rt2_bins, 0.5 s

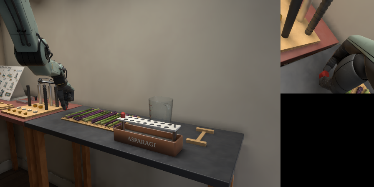R 595 498 50, 2 1 -100, 83 55 3, 3, tips 19 42 148, 21 74 150, 8 54 76, -13 51 68. Base. Camera -129 -569 354, 80 56 -18, 57 -82 0

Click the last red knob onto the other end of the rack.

0 127 91 156 127 130 88 255 128 128 128 128 128 128 128 128 128 128 128 128 128 128 128
